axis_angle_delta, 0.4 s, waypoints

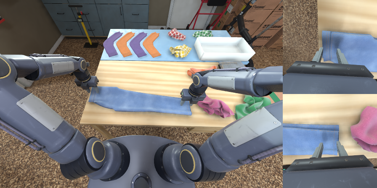R 362 -255 847, -1 0 -100, 0 -100 0, 45. L 433 322 847, -1 0 -100, -1 -100 0, 45. Base. Camera 43 3 1438, 54 2 -84, 3 -100 0

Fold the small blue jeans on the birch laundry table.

right position: -0.4 0.1 -2.5; rotation: 0.54 -0.59 -0.61 0.9
left position: 0.1 0.0 -2.6; rotation: -0.43 -0.68 0.59 0.9
base: 0.0 0.0 0.0
